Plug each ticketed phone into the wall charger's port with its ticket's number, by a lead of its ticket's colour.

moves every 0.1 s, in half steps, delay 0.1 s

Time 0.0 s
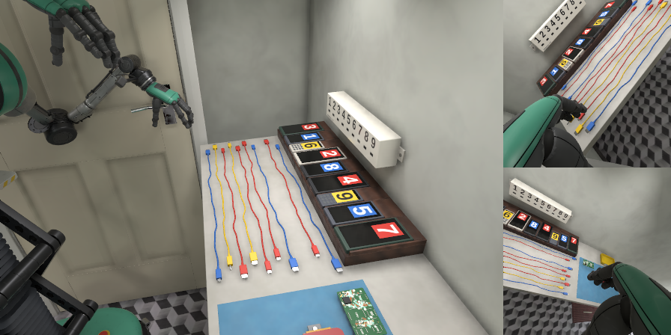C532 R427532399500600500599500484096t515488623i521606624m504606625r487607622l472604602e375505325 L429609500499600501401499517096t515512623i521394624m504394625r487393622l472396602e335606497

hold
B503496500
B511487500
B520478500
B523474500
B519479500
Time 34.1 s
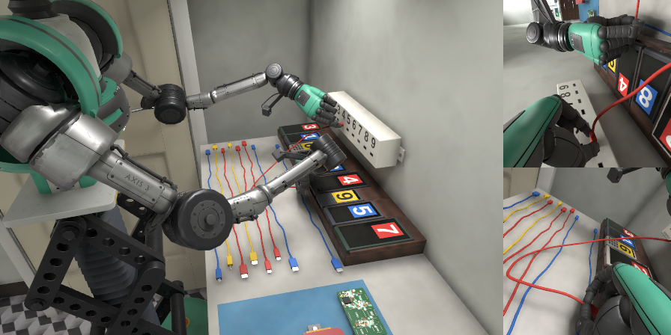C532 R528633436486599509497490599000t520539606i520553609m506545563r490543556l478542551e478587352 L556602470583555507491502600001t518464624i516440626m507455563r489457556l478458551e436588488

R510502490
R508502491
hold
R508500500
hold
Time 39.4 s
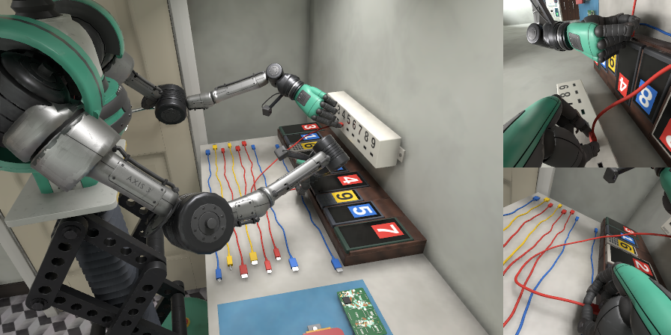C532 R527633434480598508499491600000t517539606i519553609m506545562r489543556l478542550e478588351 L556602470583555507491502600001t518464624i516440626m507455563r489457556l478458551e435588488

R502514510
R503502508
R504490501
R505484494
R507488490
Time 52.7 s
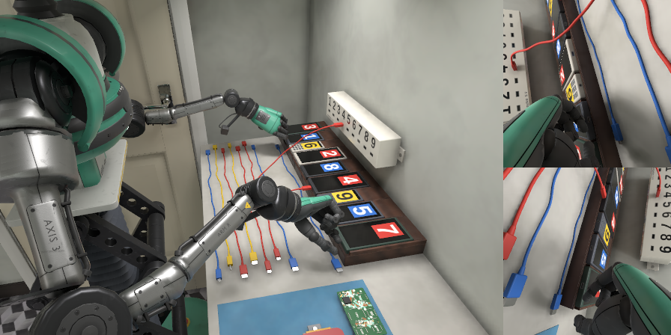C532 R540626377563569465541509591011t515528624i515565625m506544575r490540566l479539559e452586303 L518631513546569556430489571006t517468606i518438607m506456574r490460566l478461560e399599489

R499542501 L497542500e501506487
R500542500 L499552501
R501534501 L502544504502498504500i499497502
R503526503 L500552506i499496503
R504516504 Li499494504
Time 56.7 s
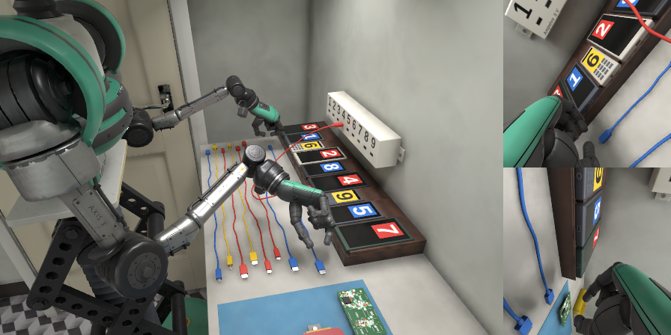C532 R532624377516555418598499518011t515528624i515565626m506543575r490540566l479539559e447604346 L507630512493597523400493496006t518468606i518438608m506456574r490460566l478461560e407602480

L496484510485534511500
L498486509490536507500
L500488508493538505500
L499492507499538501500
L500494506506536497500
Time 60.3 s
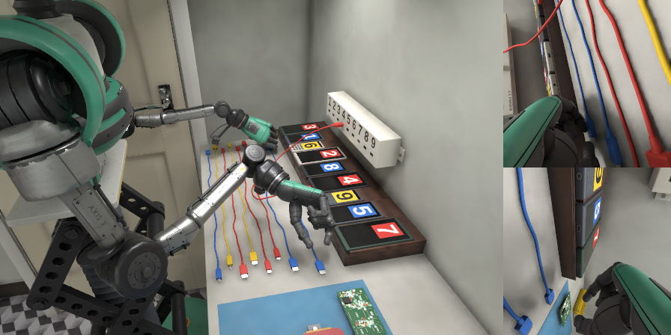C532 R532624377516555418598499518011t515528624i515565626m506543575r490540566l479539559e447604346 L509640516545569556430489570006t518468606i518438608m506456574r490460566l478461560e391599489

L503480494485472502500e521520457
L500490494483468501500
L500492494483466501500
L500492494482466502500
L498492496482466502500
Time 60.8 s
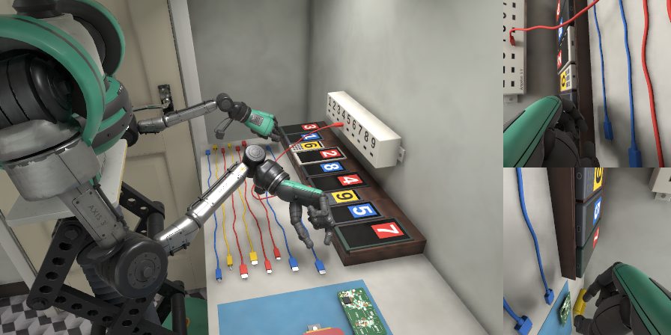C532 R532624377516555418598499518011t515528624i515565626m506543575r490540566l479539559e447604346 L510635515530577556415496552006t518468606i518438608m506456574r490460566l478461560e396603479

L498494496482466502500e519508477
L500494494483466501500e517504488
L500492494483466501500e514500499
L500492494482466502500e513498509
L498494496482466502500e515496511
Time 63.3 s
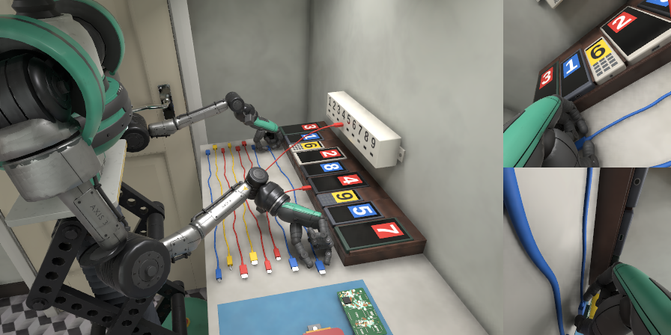C532 R532639377516554418598498518011t514529624i515566626m506543575r490540566l479539559e449604345 L508643508500600501405500470004t518467607i518439608m506457574r490460566l479461559e405604475

Rt501499501 L503506500
hold
hold
Rt502503500i501495499 Lt500497500i500502501
Rt501506500i501493500 Lt500495500i500504501
Ri501494500 Li500504500
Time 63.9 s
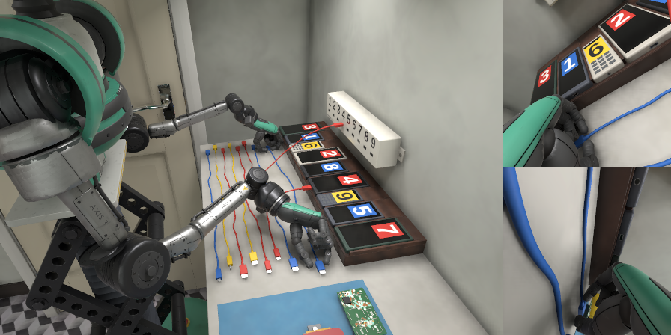C532 R532639377516554418598499518010t514529625i515565626m506543575r490540566l479539559e449604345 L508644508500600501405500470002t518465606i518441608m506457574r490460566l479461559e405604475

Rt501506500i501493500 Li501505500
Rt501506499i501492499 Li501505500
Rt501502499i501495499 Lt500499500
Rt501511496i502486495m500500498r500500499l500500499 Lt500499499i500503499r500500499
Rt502519493i504477491m500500497r500500497l500500497 Lt501493496i501508496m500500497r500500497l500499498
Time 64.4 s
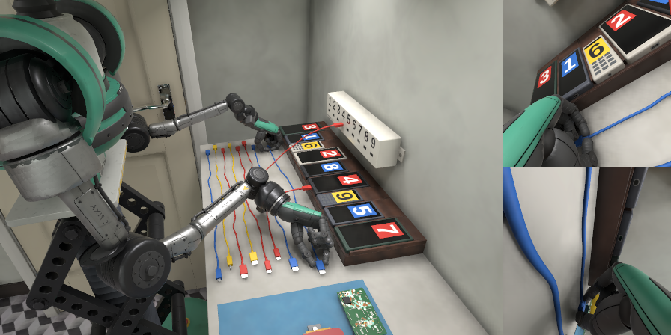C532 R532639377516554418598498518004t515534625i515562627m506543575r490540566l479539559e449604345 L508644508499600501405500470000t517462607i519445608m506457574r490460566l479461559e405604475

R499504499500502503500t503525489i505472487m500500497 Lt501494497i501506497l500500497
R499504499t503525490m500500497r500500497 Lm500500497r500500497
Rt503524490m500500497r500500497l501501498 Lt501497498i501504498m500500497r500500497l500499498
Rm500500497l501501498 Lt500497498r500499498l500499499
Rm500500497r500500497l501501498
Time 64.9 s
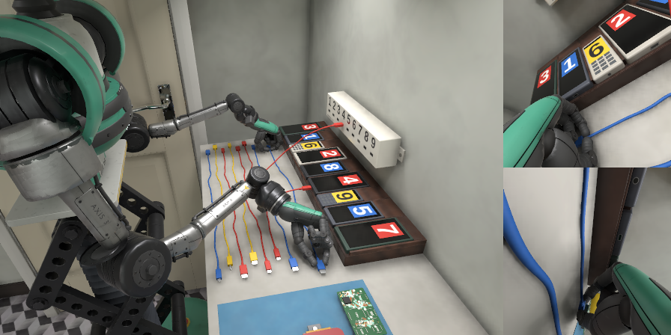C532 R532639377515554417599498517001t514536624i517561626m506544570r490540562l479540556e449604345 L508644508499600501405500470000t518462606i519446607m506457570r490460562l479460556e405604475

R500500500500500500500m500500497l500500498
Rm500500497r500501497l500500498
hold
Rt506524490i503473488m500500497r500501498l500501498
R500500500500500500500
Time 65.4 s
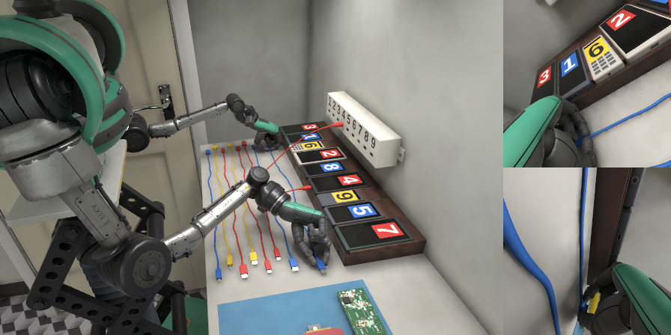C532 R533638377515554417599498517001t513536624i517560626m506544566r490541558l479540553e449604345 L508644508499600501405500470000t518462606i519446607m506457569r490459561l479460556e405604475

hold
Rm500501498r500501499l500501499
hold
Rt505523491i503475489m500501499
Rt502512497i501487496
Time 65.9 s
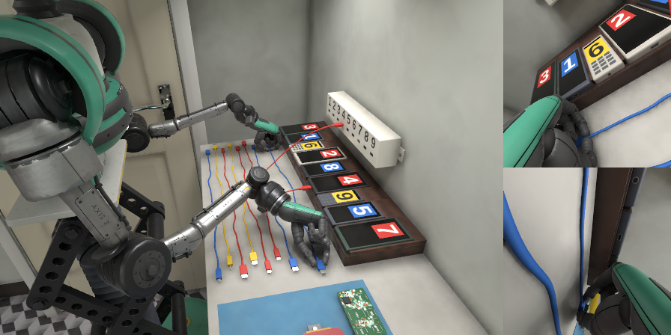C532 R532639377515554417599498517002t514536624i517560626m506545562r490542556l478542551e449604345 L508644508499600501405499470000t518462606i519446607m506457569r490459561l479460556e405604475

Rt499500500i499500500m500499501r500499501l500499500
Rt500499500i499501500
Rt500499500i500501500
Rt501498499i500502499
Rt501497499i500503499
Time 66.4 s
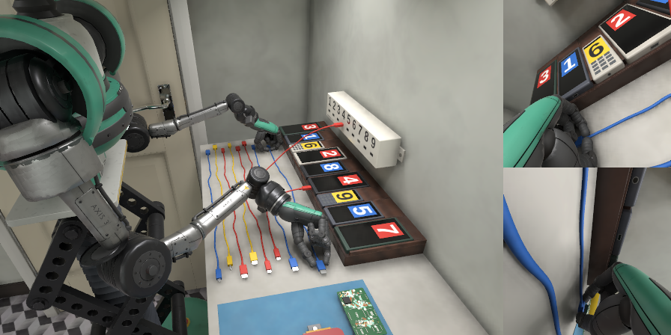C532 R533639377515554417599498517005t514533625i517562626m506544563r490541557l478541551e449604345 L508644508499600501405499470000t518462606i519446607m506457569r490459561l479460556e405604475

Rt501495500i499504500m500500502r500500503l501499503
Ri499502500m500499507r500499504
Rm500499509l500500505
Rm500500507l500499504
Rm500501504r500500502l500500503
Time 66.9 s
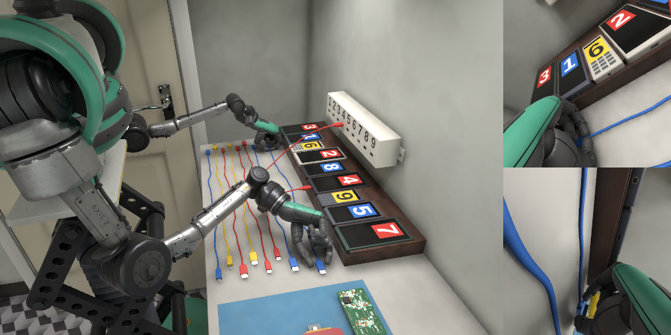C532 R533638377515554417599498517011t515528624i516566626m506543571r490540561l478540555e449604345 L508644508499600501405499470000t518462606i519446607m506457569r490459561l479460556e405604475

Ri499500500
R500484500500500503500m500500502r500500502l500500502
R499458501r500500502
R500440500m500500501r500500502
R500434500i500499500r500500502l501500501
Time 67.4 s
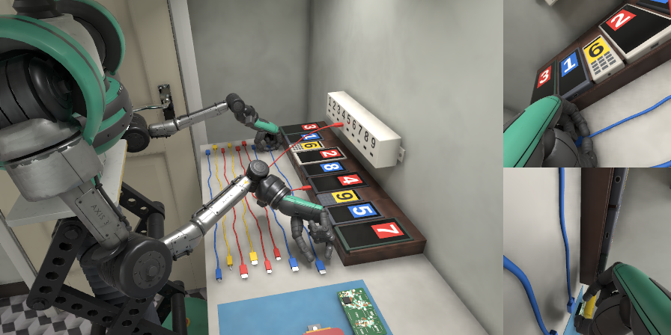C532 R532633377515555418599499517012t515528624i515566626m506543574r490540564l478540559e450603345 L508644508499600501405499470000t518462606i519446607m506457569r490459561l479460556e405604475

R501450499l501499501
R501476501
hold
hold
hold
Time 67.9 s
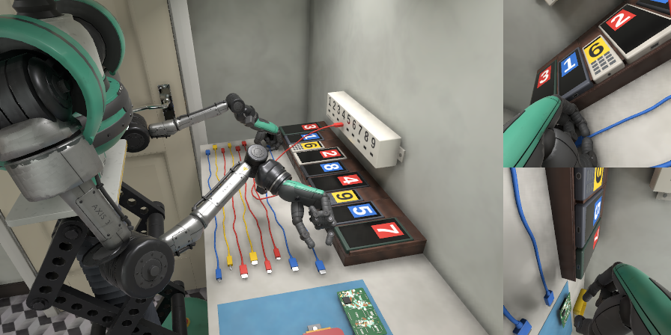C532 R532624377515555417599499517011t515528624i515565626m506543574r490540565l479539560e451603344 L508644508499600501405499470000t518462606i519446607m506457569r490459561l479460556e405604475

hold
R503522500
R503544500
R503554500500502500500
R503550500
R501542501
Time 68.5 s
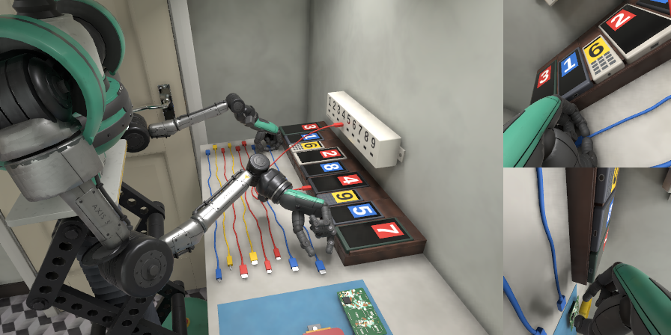C532 R533632377514554417599499516011t515528624i515565626m506543574r490540565l479539560e450603345 L508644508499600501405499470000t518462606i519446607m506457569r490459561l479460556e405604475

R500532500
R496520499
R493510499
hold
Rt501500500
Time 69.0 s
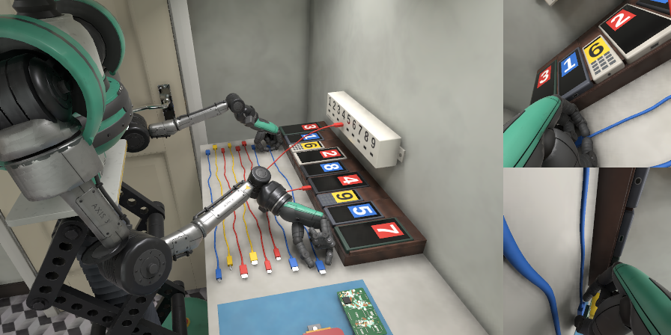C532 R533639377514554417599499516012t514528624i515566626m506543574r490540565l479539560e449604346 L508644508499600501405499470000t518462606i519446607m506457569r490459561l479460556e405604475

hold
hold
Rt501505500i501493499
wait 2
Rt501504500i501493500
Rt501504500
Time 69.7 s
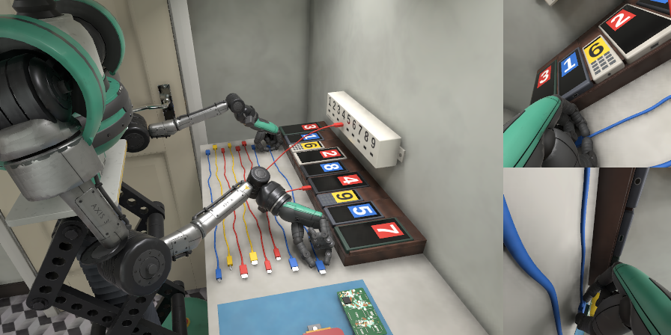C532 R532639377514554417599498516007t514532624i515564626m506543574r490540565l479539560e449604346 L508644508499600501405500470000t518462606i519446607m506457569r490459561l479460556e405604475

Rt501504500i501493499
Rt501504499i501492498
Rt502513495i503482494m500500497r500500498l500501498
Rt503522491i505474489r500500497l501500497
Rt503524490i505472487m500500497l501500497
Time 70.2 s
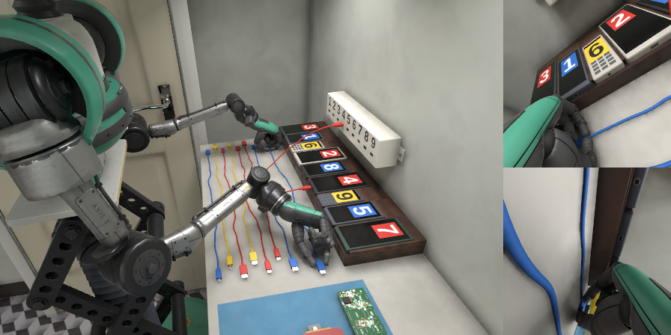C532 R533639377514554417599498516003t515535624i515562626m506543574r490540565l479539559e449604346 L508644508499600501405500470000t518462606i519446607m506457569r490459561l479460556e405604475

Ri506472487m500500497r500500497l501500497
Ri505472488m500500497r500500497
Rt503524490i505473488m500500497l500500498
Rm500500497r499500497l500500498
hold
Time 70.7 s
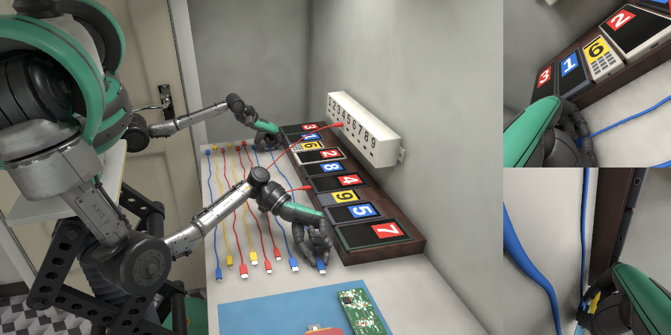C532 R533639377514554417599498516001t515536624i516560626m507544569r491540560l479539555e449604346 L508644508499600501405500470000t518462606i519446607m506457569r490459561l479460556e405604475

R499496499m500500497r500501498l500501498 L499494499
R499482501 L500478500
R497460500500500500500m500500497r500501498l500501498 L496456499
R492442500t502517494i503479492 L487440496500502500500
R470440497500496500500t501510497i501486496m500501498r499501499e492500476 L467442491500506500500
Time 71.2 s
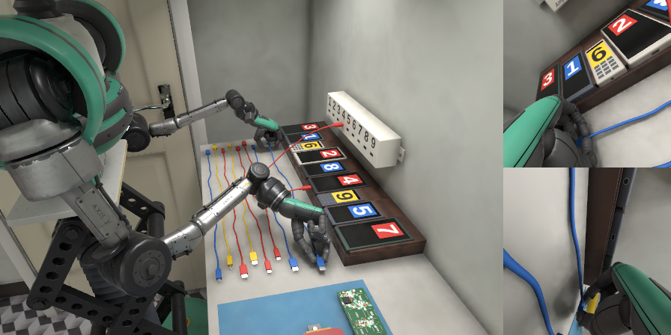C532 R532635377514554417599499516001t515536624i516560626m507544565r490541558l479540552e449604346 L508640508499600501405499470000t518462606i519446608m506457569r490459561l479460556e405604475

R446450494500492500500l500501499e477502460 L443454485500510500500
R426464489500488500500t502512496i502485495r500502499 L424466482500514500500
R415472486499486501500t502515495i503482494 L416472479500518500500
R415476492499480501500t503518493i504480492 L422472472500524500500
R424472503499474501500t503521492i504478491 L439466457501530501500
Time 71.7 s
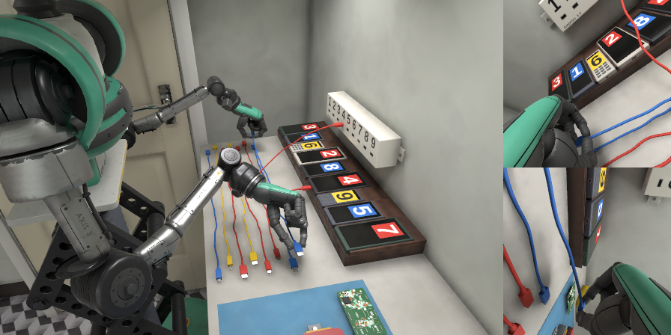C532 R517623375521555419597499525003t515535624i516560626m507545563r490542556l478542551e441604335 L492628504500600501402500480000t518462606i519446608m506457569r490459561l479460556e391603477

R447470516499468501500t503523491i504476489 L468458446501534501500
R479470529499464501500t504525490i502474488 L505454436501538501500
R507472539500464500500 L534456431501538501500e544500527
R526474546500464500500t505522492i504478491 L551458430503538500500e565502524
R533476550500462500500t504514495i502485495 L558466431504538498500e570500521
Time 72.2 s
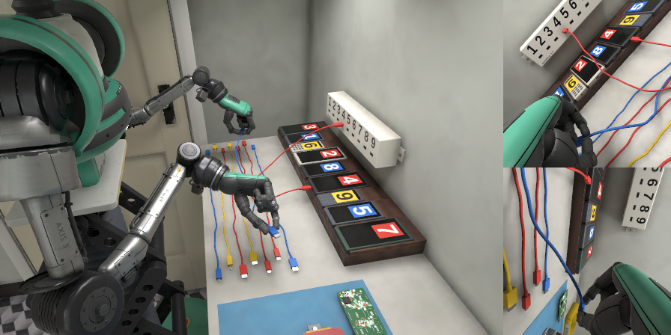C532 R507615381544554429585499552002t514535624i516559626m507545563r490543556l478542551e437602325 L487618489500600503401500511000t517462606i519446608m506457569r490459561l479460556e387601481

R536474550500462500500t504517494i503483494 L558478431504538498500e571498517
R536472550500462500500t504520492i504480492 L557494430501538499500e568498509
R539474549500462500500t503522492i504478491 L557508427501538499500e564498499
R539474549500462500500t503524490i504475489 L558522428503538497500
R540476548500462500500t503525489i503474488 L557534430503538497500
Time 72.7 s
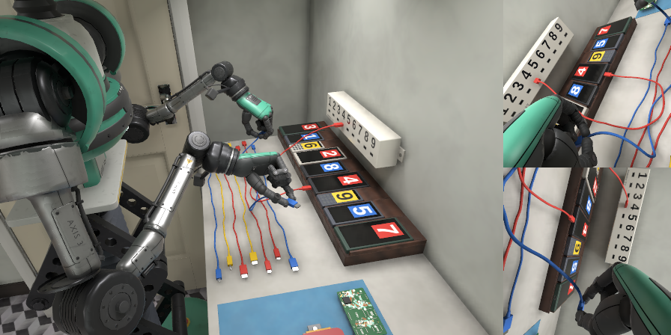C532 R518608395566554448562500578002t516535624i517560626m507545563r490543556l478542551e446600323 L502614471502600506410499545000t517462606i519446608m506457569r490459561l479460556e406601484

R540476548503460500500e548478487 L553542437501538499500
R540476548503460500500t503525490e550474487 L547544446497538500500
R540476548501462501500 L539544457494536500500
R540476548500462500500 L531540472492536503500
R542478549500462500500 L522538485489536506500
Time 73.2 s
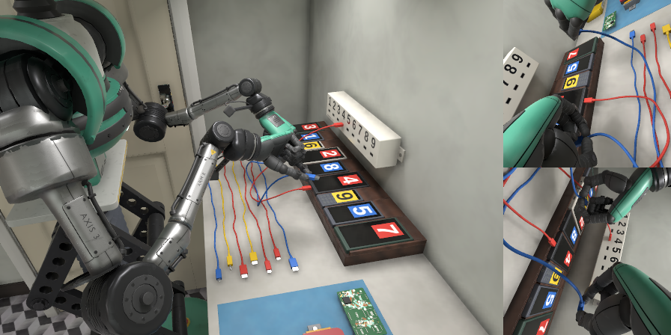C532 R529602409580554474531500595002t515535624i517559626m507545563r490543556l478542551e458595321 L516624455504600505431499573000t517462606i519446608m506457569r490459561l479460556e420599481

R544480549501462501500 L517534494488534508500
R547482549501460501500 L514532499488532508500
R554484550501460501500 L512528505486532509500
R561492546500466500500t505525489 L507524507486530509500
R567502540500474500500 L505520507489524506500
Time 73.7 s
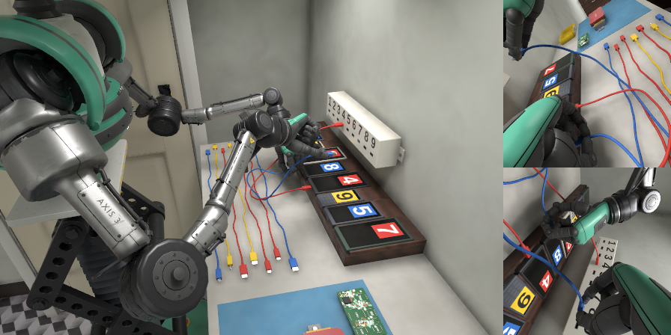C532 R541597424584554503497500600002t515535624i517559626m507545563r490543556l478542551e472586322 L520633453496600494457504590000t517462606i519446608m506457569r490459561l479460556e432594481

R565512530501482501500 L503512506493516505500
R559518519 L500504503
R541516508
R517510502501498499500
Rt504521492i502477490
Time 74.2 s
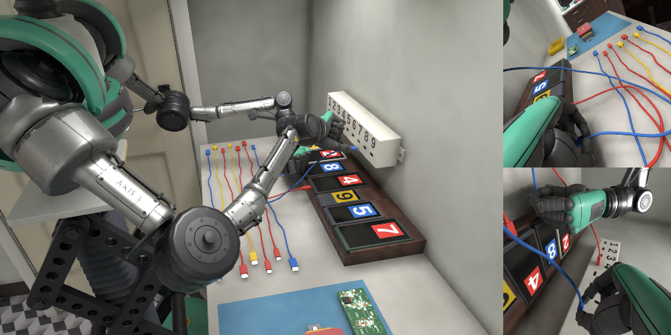C532 R556599431583554514483500599002t516535624i517559626m507545563r490543556l478542551e482579327 L520636454491599489469508595000t517462606i519446608m506457569r490459561l479460556e438591480

R499500499500500500500t504514496i501485495m500500499
Rt504511497i498487495
Rt505512497
Rt504511497i499488496
Rt502511497i501491497m500500501
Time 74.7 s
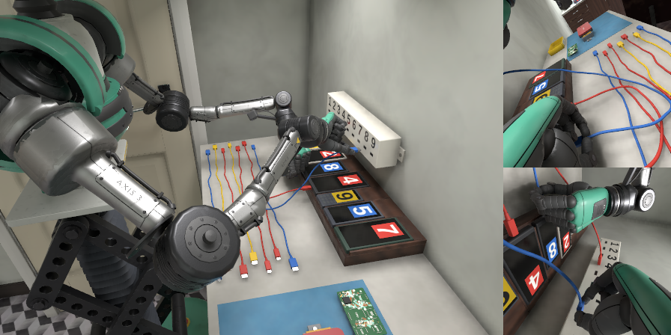C532 R557600431583553515483500598004t518533625i516559626m507545562r490543556l478542551e482579327 L520636454491599489469508595000t517462606i519446608m506457569r490459561l479460556e438591480

Rt500511497i501492498
Rt499510497i501493498
Rt499509498r499500501l500500501
Rt499507498m500500501
Rm500500502r500500501
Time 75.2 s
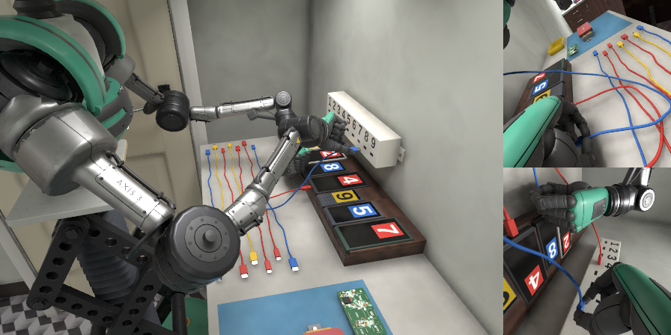C532 R557600431583553515483500598003t518534625i515561626m507545563r490543556l478542551e482579327 L520636454491599489469508595000t517462606i519446608m506457569r490459561l479460556e438591480

Rt499507498r500500501
Ri501493498l501499501
Rm500500501
R504500501497496500500r500500501 L507496501499500501500
R510500504494492500500 L513490501499500504500
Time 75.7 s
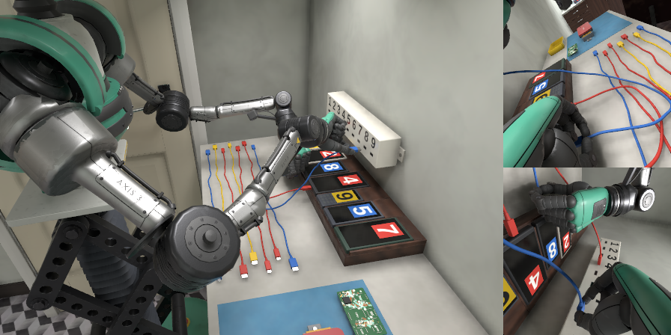C532 R557600431583553515483500598004t517534625i515560626m507545565r490542557l478541552e482579327 L520636454491599489469508595000t517462606i519446608m506457569r490459561l479460556e438591480

R513500504493490499500 L511492502
R513498504494492497500 L504500504
R506496503497494500500 L501508501
R501494501 L503512497
R501496496 L503508494e504494504
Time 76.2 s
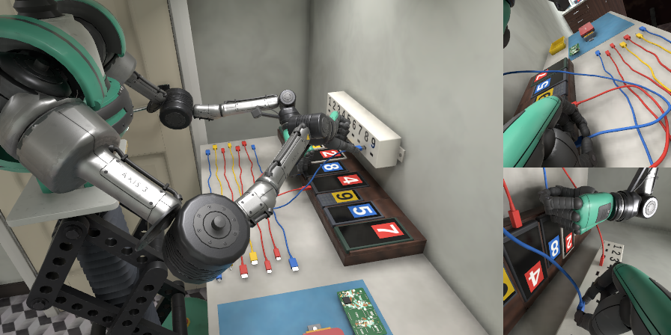C532 R559599432583553518476504597004t517534625i515561626m507545565r490542558l478541553e485575328 L522635454489599488469508595000t517462606i519446608m506457569r490459561l479460556e441589480

R503498494t499507498m500500501l500500501 L503502494e502492510
R503500494 L501492499
R501504499 L499486504
R502504504 L499488507
R500500508 L500498506
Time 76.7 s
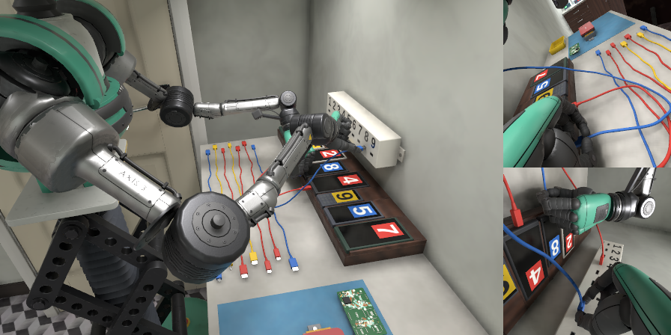C532 R560599431582554518476504597004t515534625i515561626m507545566r490542558l478541553e485574327 L523635454489599488469508595000t517462606i519446608m506457569r490459561l479460556e441588481

R502496507 L501508501
R503496503 L503514497
Rt499507498i501492498 L504510493
R506498500500498500500t499509497i502490497m500500499l501500499 L505500494
R507500498500496500500t499510497i502489497r500500499 L508496500
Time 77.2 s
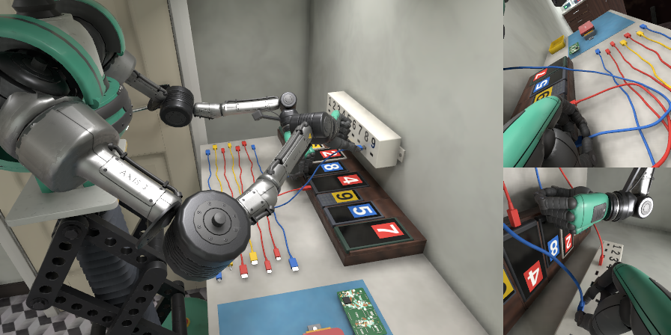C532 R560599432582554518476504597004t516534625i515561626m507545566r490542558l478541553e485574328 L523637454489599488469508595000t518462606i519447608m506457569r490459561l479460556e442588481

R508502497t499511496i502488496m500500498r500500498l500501498 L513496504
R510504498500498500500t500512496i502487496 L516498504t500495498i501505498m500500499r500500499l500500499
R510504498500496500500t500514496i502485495m500500498 L519496506i501505497
Rt500513496r500501499 L522496509t499494497i500506497m500500498
L525496512t498493496i500507496r500499499
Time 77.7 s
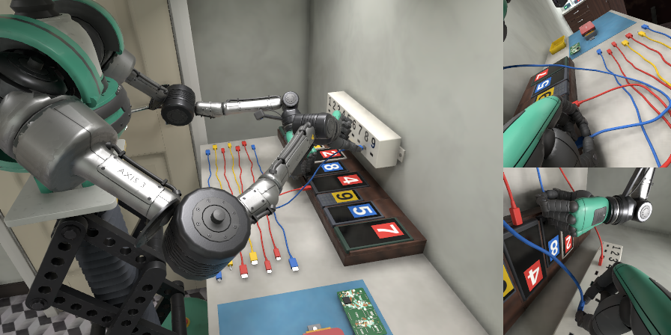C532 R560599432582554521473504596003t516534624i516560626m507545564r490542557l478542551e486573328 L524636453489599488469508595000t520462606i520447608m506457568r490459561l478460555e444586480

Ri502486495 Li501507496
hold
L509498505t499496498i501504497
L497498503t498496499i500503498m500500501r500500501
L496500502
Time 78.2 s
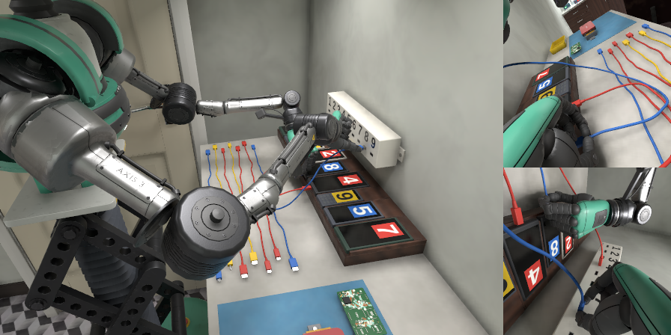C532 R560599432582553521472504596003t515534624i516560626m507545563r490543556l478542551e486573327 L525636454490599488469508595000t520462606i520447608m506457567r490458560l478460555e444586480

hold
L500500500t500496498i501505497m500500501r500501501l501500501
Lt500495498i501506497
Lt500494497i501506496m500499499r499500499l500500499
Rt500518494i503482494 Li501507496m500499498r499500497
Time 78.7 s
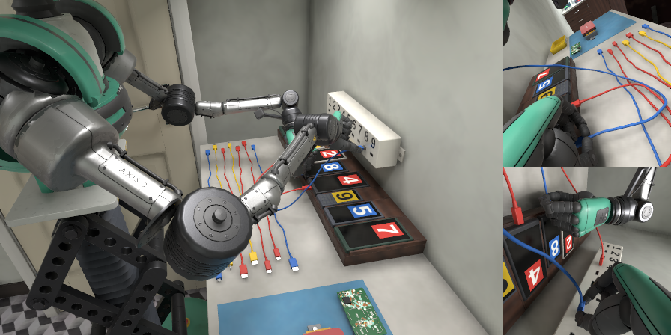C532 R561599432582554521472504596003t516534624i516560626m507545563r490543556l478542551e486573327 L524636454490599488469508595000t518461606i519446608m506457568r490459561l479460555e443587481

Rt501526489i505475489 Lt501494497m500500497l500499498
Lt500496498i501505497m500500497r500499497l501499498
R511500500500498500500 Lm500500499r500499499l500499499
R511500500t501525490i505474489
R513502501
